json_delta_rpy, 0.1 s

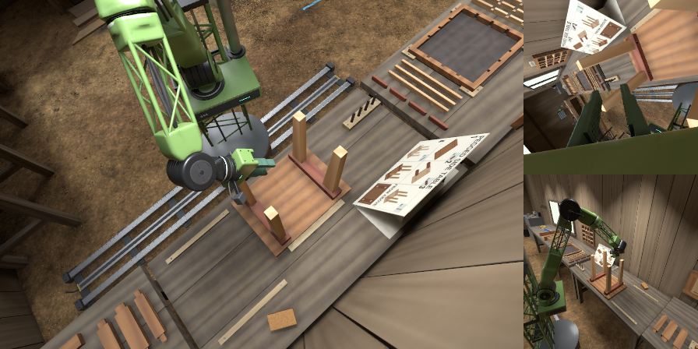R 692 90 439, -1 73 -68, 2 -68 -73, 31. Base. Camera 1003 40 1157, -39 3 -92, 37 92 -13

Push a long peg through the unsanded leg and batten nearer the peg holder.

{"base": {"forward": 0.9, "left": -2.2, "turn_left": 2.8}}
